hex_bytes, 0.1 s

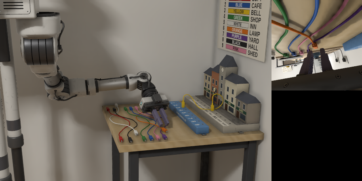R 110 485 1336, 35 59 -73, 90 0 43, 19. Base. Camera 517, 0 25 97, 100 0 0

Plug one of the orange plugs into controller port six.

836801827800800800D46800800800
